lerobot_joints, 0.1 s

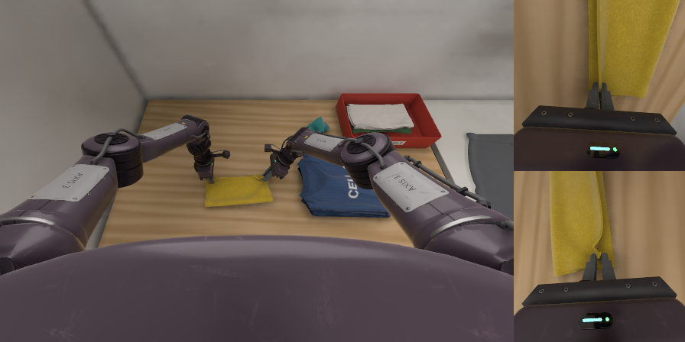R joints 60 4 -128 29 -26 46 -129, 507 -36 26, -20 53 -82, 98 6 -21, 9. L joints 59 15 -102 36 -64 4 26, 493 194 26, -20 -5 -98, -98 -5 20, 3. Torso joints 944. Base. Head 0 62. Camera 122 1 816, 47 0 -89, 0 -100 0
{"right_j1.pos": 60.2, "right_j2.pos": 3.7, "right_j3.pos": -127.7, "right_j4.pos": 29.2, "right_j5.pos": -26.1, "right_j6.pos": 45.6, "right_j7.pos": -128.8, "right_grip.pos": 9, "left_j1.pos": 59.4, "left_j2.pos": 14.6, "left_j3.pos": -101.5, "left_j4.pos": 35.6, "left_j5.pos": -64.3, "left_j6.pos": 4.4, "left_j7.pos": 26.3, "left_grip.pos": 3, "t1.pos": 944.5, "forward.pos": 0.0, "left.pos": 0.0, "turn_left.pos": 0.0, "pan.pos": 0.0, "tilt.pos": 62.0}

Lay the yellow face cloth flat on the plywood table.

{"right_j1.pos": 60.5, "right_j2.pos": 4.0, "right_j3.pos": -127.5, "right_j4.pos": 29.8, "right_j5.pos": -26.3, "right_j6.pos": 45.3, "right_j7.pos": -128.9, "right_grip.pos": 20, "left_j1.pos": 59.6, "left_j2.pos": 14.7, "left_j3.pos": -101.5, "left_j4.pos": 35.7, "left_j5.pos": -64.6, "left_j6.pos": 4.4, "left_j7.pos": 26.3, "left_grip.pos": 18, "t1.pos": 944.4, "forward.pos": 0.0, "left.pos": 0.1, "turn_left.pos": 0.0, "pan.pos": 0.0, "tilt.pos": 62.0}
